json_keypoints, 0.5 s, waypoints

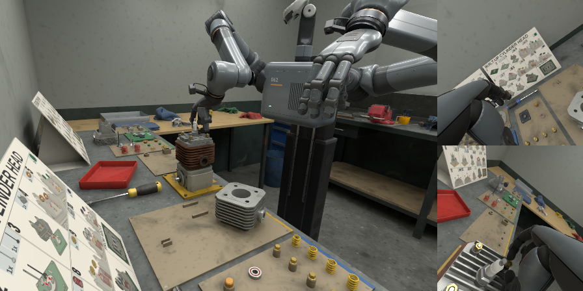R 505 -69 179, 0 -1 -100, -22 -97 1, 7, tips 17 30 107, 25 62 109, 6 44 71, -13 40 65. L 540 373 326, 0 0 -100, -100 0 0, 96, tips 17 13 122, 29 -106 123, 6 -107 125, -18 -107 121. Base. Camera 976 585 379, -62 -73 -29, -77 64 4
{"right": {"points": [505.4, -67.6, 298.8, 508.3, -56.3, 178.6, 502.4, -82.3, 179.0], "thumb": [17.0, 29.8, 107.3], "index": [25.4, 62.5, 109.3], "middle": [5.6, 43.6, 71.2], "ring": [-13.1, 39.7, 64.7]}, "left": {"points": [540.0, 372.4, 445.5, 481.8, 372.6, 325.6, 597.8, 372.8, 325.4], "thumb": [17.0, 12.7, 121.9], "index": [29.1, -106.0, 123.5], "middle": [5.6, -107.0, 124.6], "ring": [-18.0, -107.0, 121.0]}, "base": [0.0, 0.0, 0.000]}

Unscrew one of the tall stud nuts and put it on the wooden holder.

{"right": {"points": [505.9, -69.1, 298.3, 507.8, -61.1, 178.2, 503.5, -80.6, 178.5], "thumb": [17.3, 34.8, 107.7], "index": [24.7, 55.8, 109.4], "middle": [5.6, 43.7, 74.7], "ring": [-13.3, 40.1, 65.9]}, "left": {"points": [539.8, 370.7, 446.2, 481.6, 371.0, 326.3, 597.6, 371.2, 326.1], "thumb": [16.8, 12.6, 122.0], "middle": [5.6, -106.9, 124.6]}}
